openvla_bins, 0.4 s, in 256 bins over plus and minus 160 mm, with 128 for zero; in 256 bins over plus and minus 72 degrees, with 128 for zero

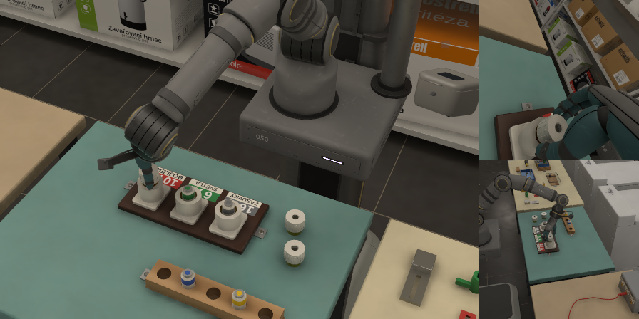R -162 23 1203, 0 72 69, -19 -68 71, 42, tips 13 12 105, 18 66 106, 4 67 105. Base. Camera 1775, 0 -72 -69

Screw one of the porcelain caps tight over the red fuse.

128 128 127 128 67 70 136 128 128 128 128 128 128 128 128 128 128 128 128
